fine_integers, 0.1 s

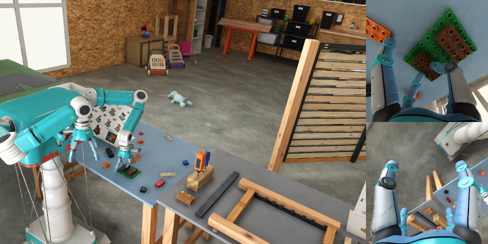R 458 -155 422, 0 0 -100, 0 100 0, 126, tips 0 -73 123, 72 0 123, 0 72 123, -72 0 123. L 320 283 38, 0 1 -100, 100 -5 0, 18, tips 0 16 123, 76 0 121, 0 -16 123, -84 0 118. Base. Camera 1265 -874 1129, -39 80 -45, 87 48 10
45813,-15508,42201,25,-31413,0,12610,0,-7256,12322,7237,0,12328,0,7238,12328,-7238,0,12328,32018,28310,3800,-22714,-21550,-164,1836,0,1619,12302,7568,0,12139,0,-1557,12298,-8405,0,11817,0,0,0

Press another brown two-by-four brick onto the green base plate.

45835,-15493,42192,28,-31407,-1,12610,0,-7253,12323,7235,0,12329,0,7235,12329,-7235,0,12329,31978,28296,5380,-22718,-21553,-158,1025,0,1368,12204,8287,0,11783,0,-989,12085,-8904,0,11467,-15,1,0
